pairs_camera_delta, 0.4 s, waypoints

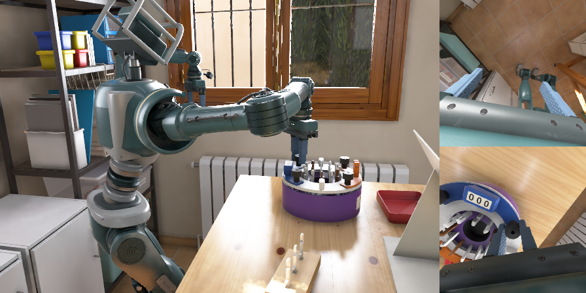R 236 35 1131, 3 96 27, -42 -23 88, 25. L -103 -173 1665, 3 96 27, 48 22 -85, 110. Base. Camera 465, -3 -96 -27

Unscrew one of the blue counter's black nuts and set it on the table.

R: position x=+0 y=+0 z=-2 rotation rx=-1.2 ry=-26.8 rz=-7.1 grip=-10 | L: position x=+0 y=+0 z=+0 | base forward=+0 left=+0 turn_left=+0.0
